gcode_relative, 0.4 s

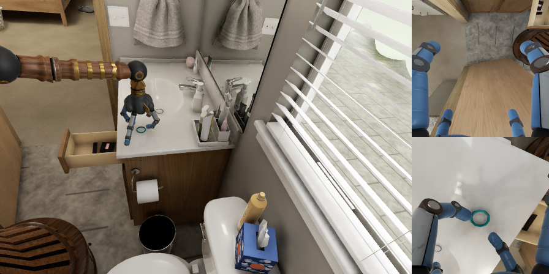R 682 -168 167, 0 0 -100, -34 94 0, 53, tips 0 -36 167, 146 0 157, 0 37 166, -146 0 157. L 704 576 738, 0 0 -100, 0 -100 0, 195, tips 0 110 179, 110 0 179, 0 -110 179, -110 0 179. Camera 63 -784 909, 68 30 -67, 51 -85 13

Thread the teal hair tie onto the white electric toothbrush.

T1 G91 G1 X-0.6 Y-0.5 Z-11.6 A0.0 B0.0 C0.0 S53.7
